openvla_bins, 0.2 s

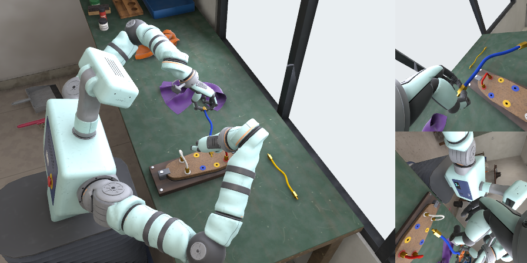R 29 49 1077, 0 13 99, -100 -1 0, 15, tips 14 20 90, 14 59 92, 5 37 62. L 24 -69 1259, -2 79 61, -100 2 -7, 2, tips 15 -28 91, 15 -48 92, 6 -38 52. Base. Camera 1084, 0 -67 -74

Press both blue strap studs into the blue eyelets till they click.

128 128 128 128 128 128 48 128 128 128 128 128 128 128 128 128 132 129 128 129 138 133 0 128 130 130 128 126 130 128 128 128 128 128 128
